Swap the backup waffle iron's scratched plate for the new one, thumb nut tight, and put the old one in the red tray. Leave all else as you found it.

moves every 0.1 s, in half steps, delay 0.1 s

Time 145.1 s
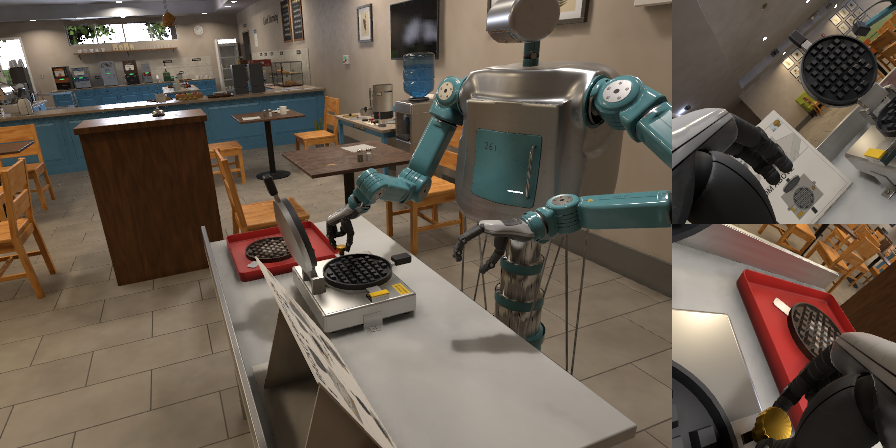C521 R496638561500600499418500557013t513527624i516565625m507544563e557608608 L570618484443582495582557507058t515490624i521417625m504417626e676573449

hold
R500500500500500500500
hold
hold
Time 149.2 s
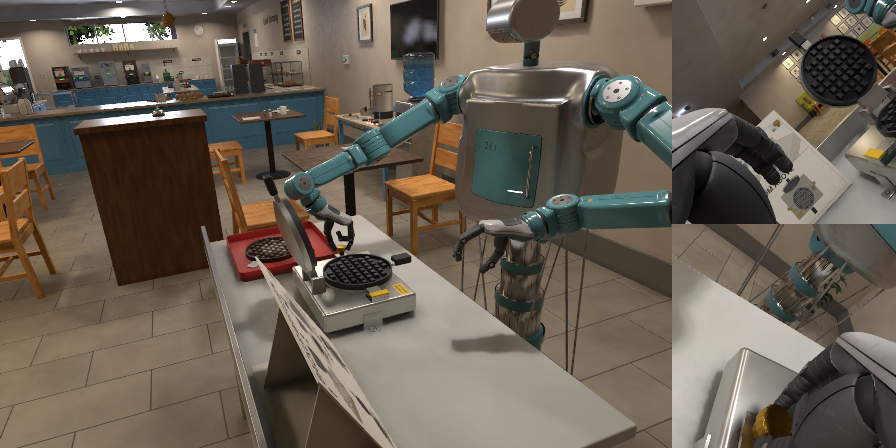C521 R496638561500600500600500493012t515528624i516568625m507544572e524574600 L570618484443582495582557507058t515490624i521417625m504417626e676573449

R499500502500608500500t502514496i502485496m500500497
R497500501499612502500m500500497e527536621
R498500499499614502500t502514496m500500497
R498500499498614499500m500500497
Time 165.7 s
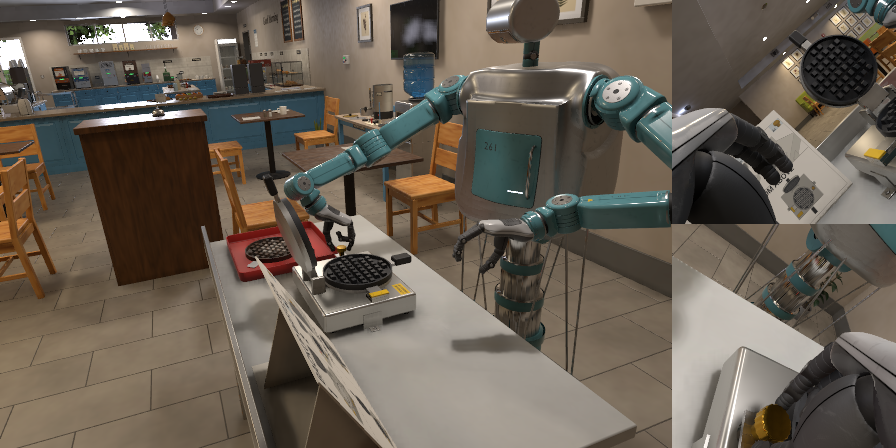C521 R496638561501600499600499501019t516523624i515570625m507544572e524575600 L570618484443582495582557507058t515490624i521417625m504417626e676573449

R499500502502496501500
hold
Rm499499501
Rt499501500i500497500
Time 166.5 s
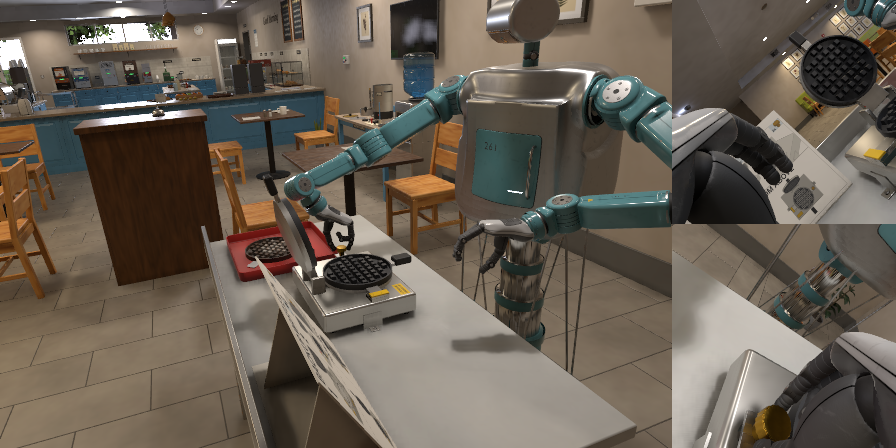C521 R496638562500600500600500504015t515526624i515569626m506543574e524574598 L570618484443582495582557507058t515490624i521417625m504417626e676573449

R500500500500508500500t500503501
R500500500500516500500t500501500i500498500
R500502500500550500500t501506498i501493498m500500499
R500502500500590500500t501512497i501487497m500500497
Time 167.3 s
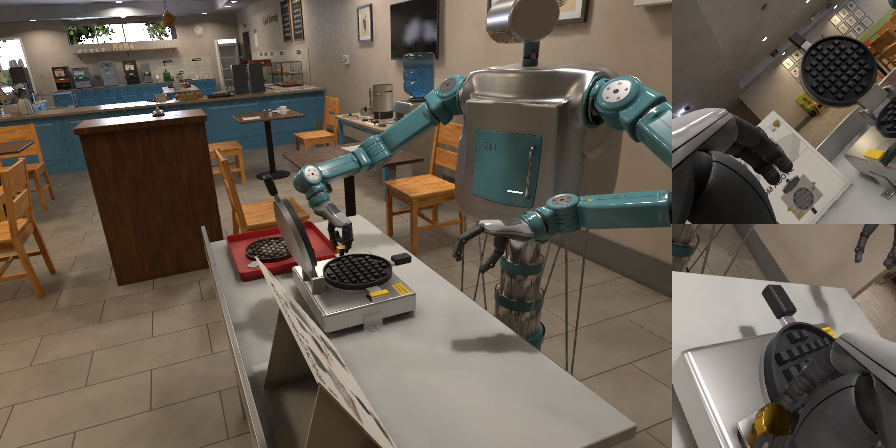C521 R496638562500600501565501424011t515529624i516568625m506543571e528583621 L570618484443582495582557507058t515490624i521417625m504417626e676573449

R500500500497610501500m500500497
R500500500497610501500m500500497
R500498500497606501500e546518557
R501500498500604500500m500500497
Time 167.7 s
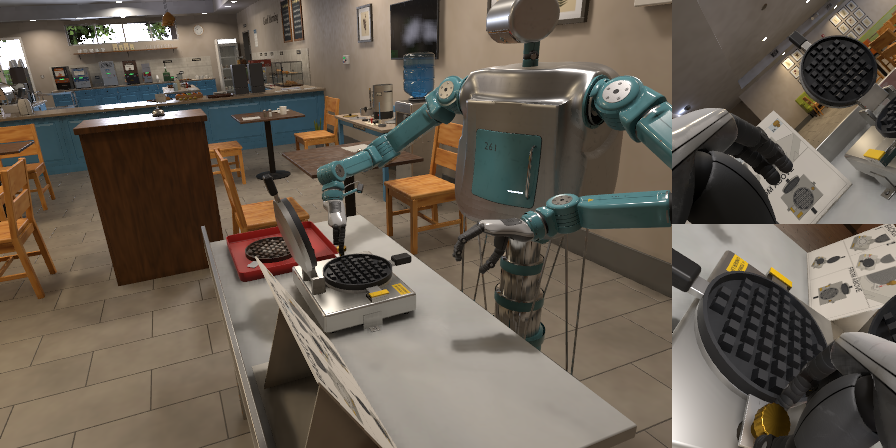C521 R496638562500600501490501401011t515529624i516567625m507543567e537586641 L570618484443582495582557507058t515490624i521417625m504417626e676573449

R501500498500606500500e549546502
R499500497499610502500
R498498499499614502500m500501498
R498496499499614502500
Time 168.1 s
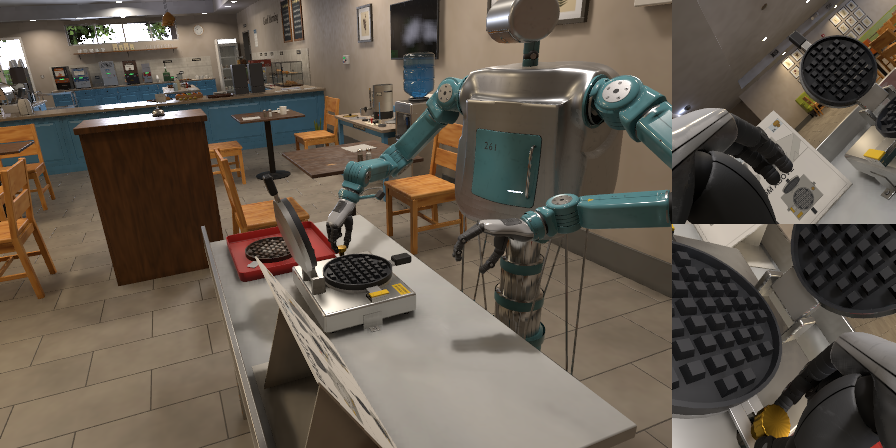C521 R497638562500600500422500437012t515528624i516566625m507543565e547595643 L570618485443582495582557507058t515490624i521417625m504417626e676573449

R497496498500614500500
R497496498502614501500
R497494498502614501500
R498494499503614499500e505506376
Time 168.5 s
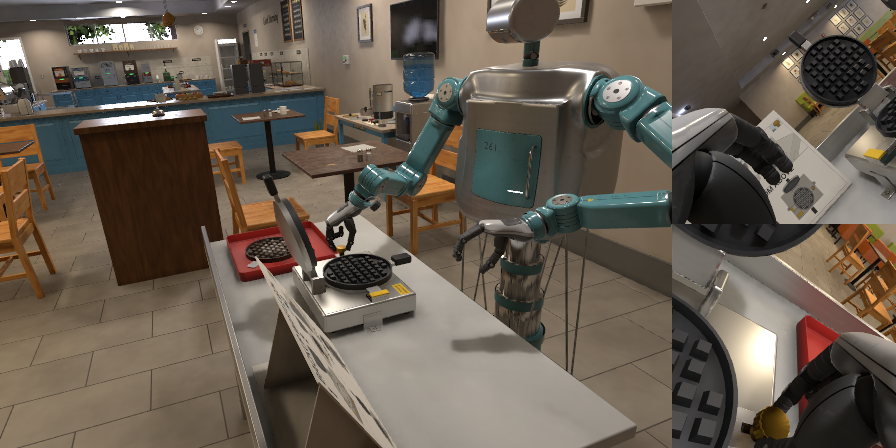C521 R497638562500600499401500515013t514527624i516565625m507544563e556607623 L570618484443582495582557507058t515490624i521417625m504417626e676573449

R499492497503582499500i501489497m500501499
hold
R498494499502508501500t504518495
R498494499
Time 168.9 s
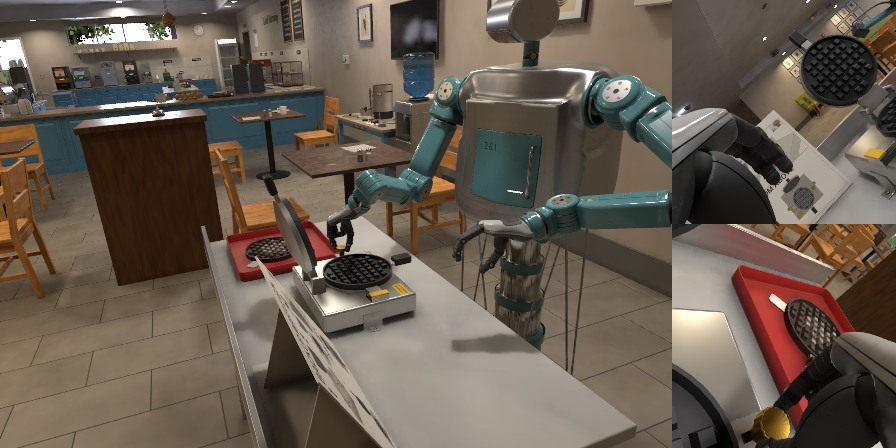C521 R497638562500600499419500558013t513527624i515565625m507545563e558608606 L570618484443582495582557507058t515490624i521417625m504417626e676573449

hold
Rt505518495i501489497
Rt504515496i501492498m500499501
Rt503502501i502505502m499496514
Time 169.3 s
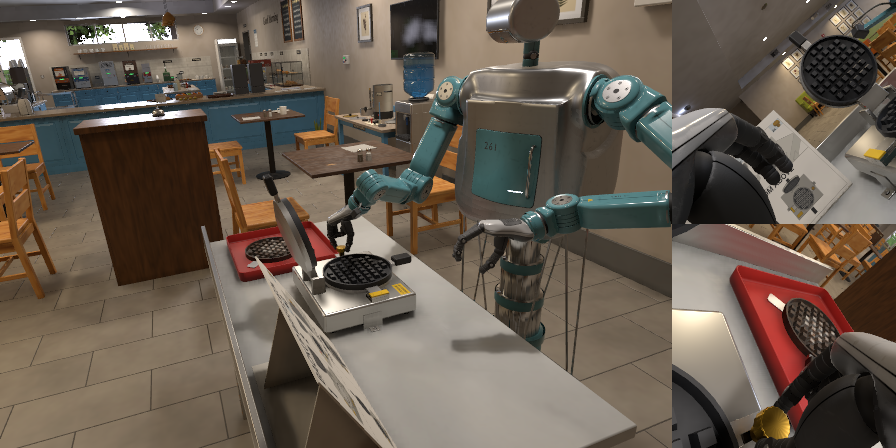C521 R497638562499600500419500559013t514527624i515566625m507545562e558608606 L570618484443582495582557507058t515490624i521417625m504417626e676573449

Rt501483503i504522503m498510545
Rt499466500i507535500m497540559
Rt500468499i506532498m499563548
Rt500477496i505517497m502554521
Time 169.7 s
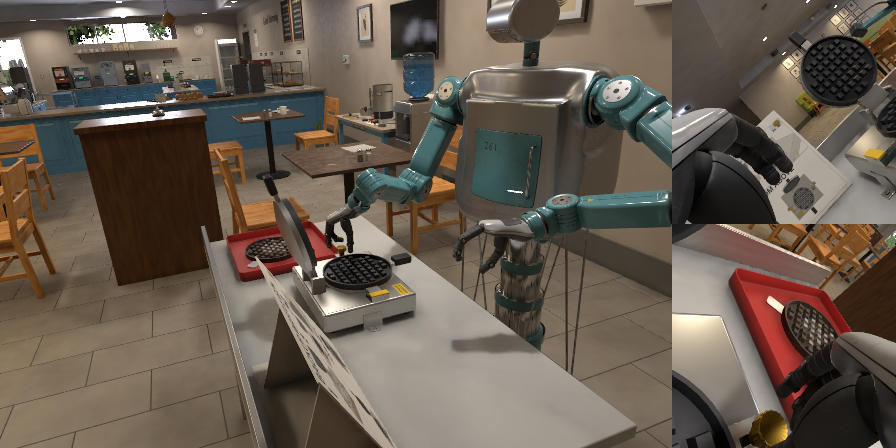C521 R496637562499600500419500559056t514506627i520592628m504562615e557608606 L570618484443582495582557507058t515490624i521417625m504417626e676573449

Rt501488497i503509498
Rm502511499
hold
Rt500502501i500499501m500500499
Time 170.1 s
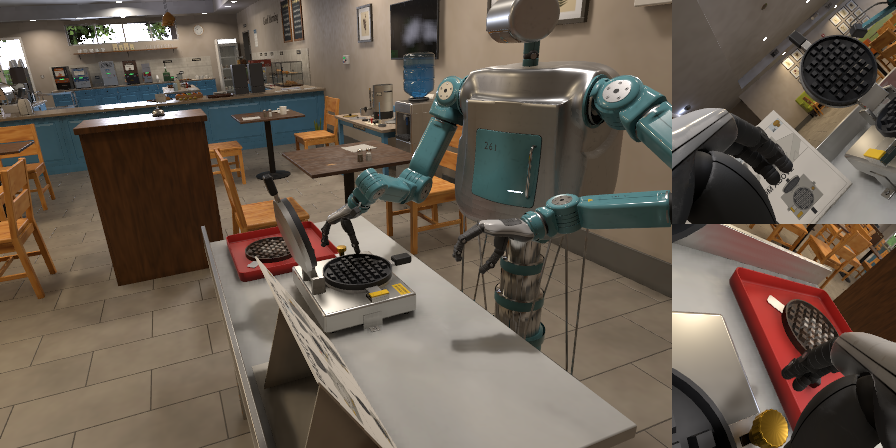C521 R496637562499600500419500559096t515488623i524605624m507605626e557608605 L570618484443582495582557507058t515490624i521417625m504417626e676573449

R500498500500490500500t500510501i500491501m500493500
R500498500500474500500t500511501i500485501m500488500
R500500500500450500500t500513500i500488500m500487500
R500500500500424500500t500509500i500490499m500488500
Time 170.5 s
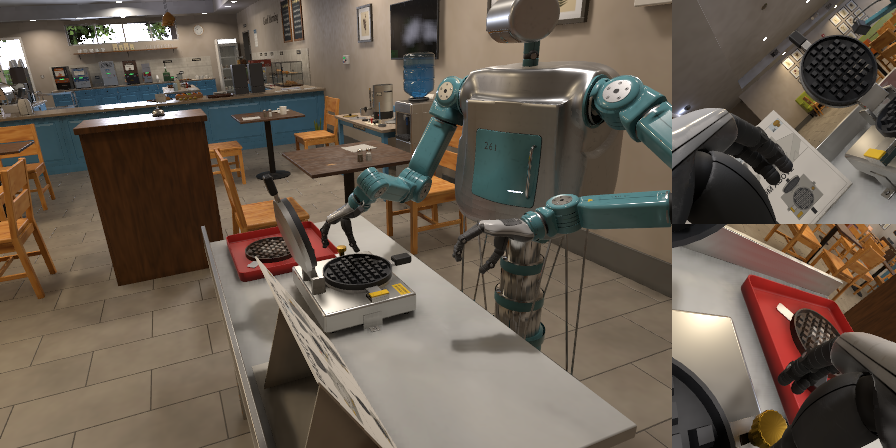C521 R496637561500600500412500547084t515496624i524594626m507597625e557608608 L570618484443582495582557507058t515490624i521417625m504417626e676573449

R499500502500408500500i500489500m500488500
R500500500498402499500t500502499i500488500m500488500e479476604
R500500500498402499500t500501498i500487500m500488500
R500498500498402499500t500506499i500488500m500488500
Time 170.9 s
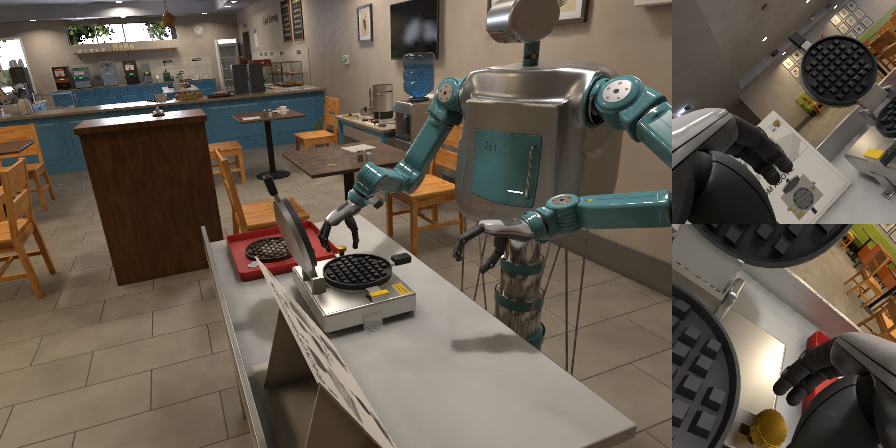C521 R496637561500600500402500482062t515504625i524581625m507582625e555606627 L570618484443582495582557507058t515490624i521417625m504417626e676573449

R500498500498402499500t500511500i500495500m500493500
R500500500498402499500t500511500i500495500m500495500
R499498502498402499500t500512500i500498500m500497500
R497498501498402499500t500500499i500499500m500499500
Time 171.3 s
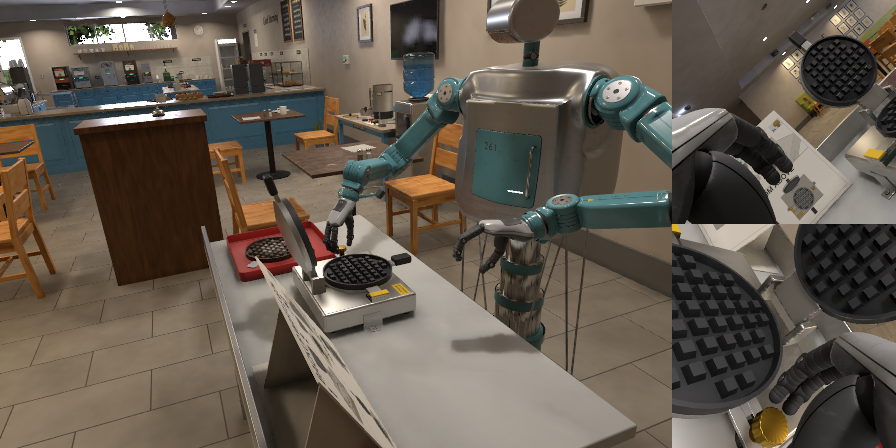C521 R497637561500600501439501421043t515514625i524572625m507573625e547595643 L570618484443582495582557507058t515490624i521417625m504417626e676573449

R497498501498402499500t500504499i500497499m500496499
R497498501498402499500t500502500i500499500m500499500
R497498501498402499500t500505500
R498498499499402497500t500504501i500501501
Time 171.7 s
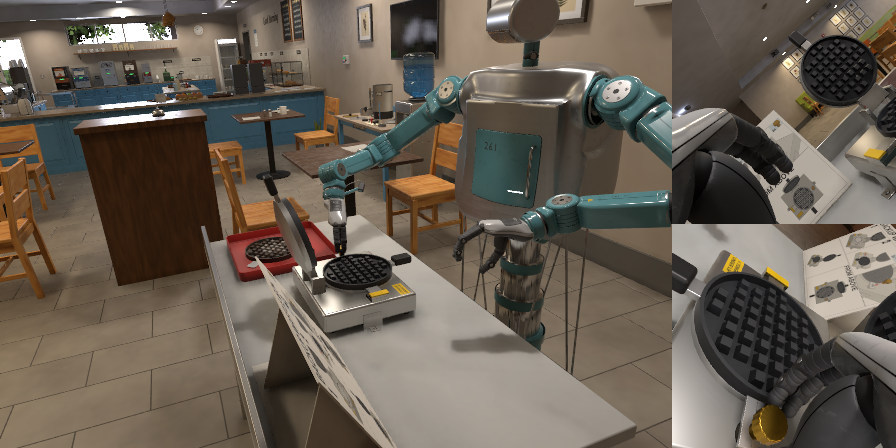C521 R496637562499600501506501400036t515519624i524570625m507570625e537585642 L570618484443582495582557507058t515490624i521417625m504417626e676573449

R499498497499402497500t500502500i500499500m500499500
R499498497500402500500t500508499i500496499m500496499
R501500498500402500500t500502500i500499500m500499500
R500500500502402501500i500502500m500501500
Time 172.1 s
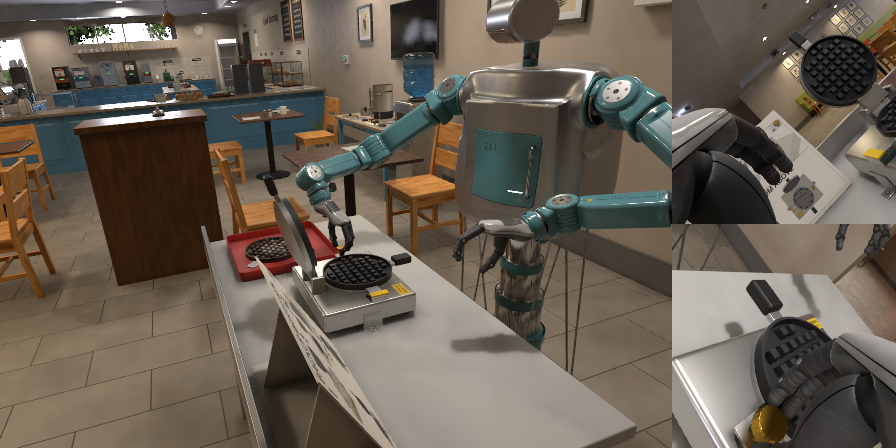C521 R496637562500600499571500429029t515524624i524568625m507568625e529582626 L570618484443582495582557507058t515490624i521417625m504417626e676573449

R500498500502426501500
R498498499503466499500
R499500502
hold
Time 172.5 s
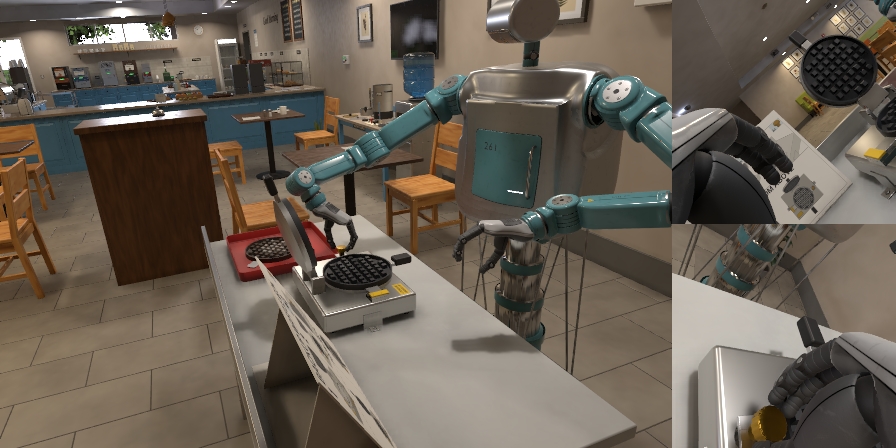C521 R496637561501600500593499464032t515524624i524571625m507570625e525577610 L570618484443582495582557507058t515490624i521417625m504417626e676573449

hold
R501504498t500505500i500496500m500495500
R501506498500502500500
R500506500500504500500t500505500i500496500
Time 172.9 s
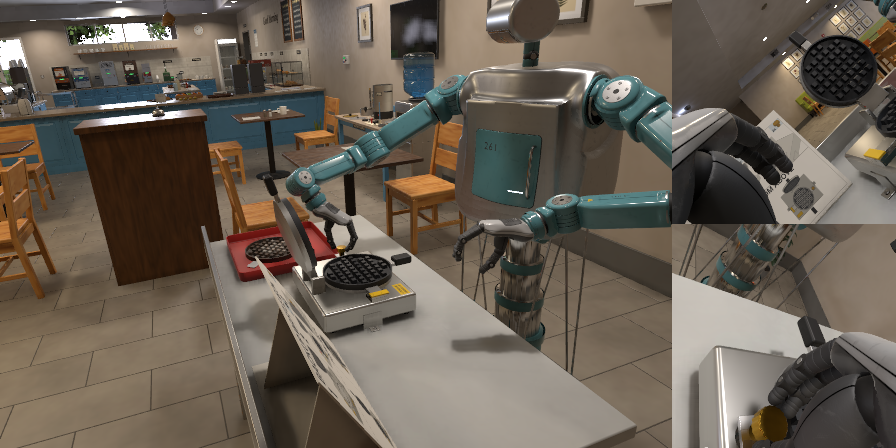C521 R496637561500600500593500464028t515525624i524569625m507568625e525577610 L570618484443582495582557507058t515490624i521417625m504417626e676573449

R500504500500506500500t500499500i500495500m499500500
R502502501500506500500t500501500i500499500m500499500
R502502501500508500500t501517495i499493498m500492497
R500500500500522500500t503530489i498488496m500486495
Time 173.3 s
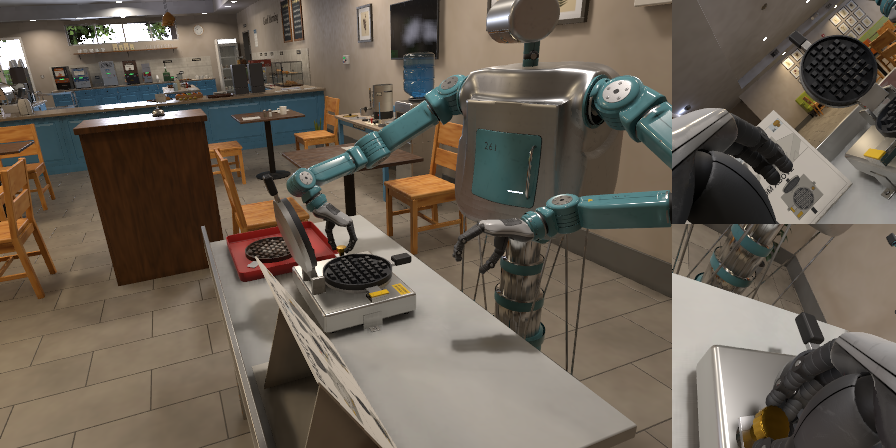C521 R497638561500600500592500460026t515526625i524566625m506567625e525578611 L570618484443582495582557507058t515490624i521417625m504417626e676573449

R498500499500542500500t503528490m499487495
R500500500500556500500m499487495
R500500500499562502500
R499500497499562502500i498488496
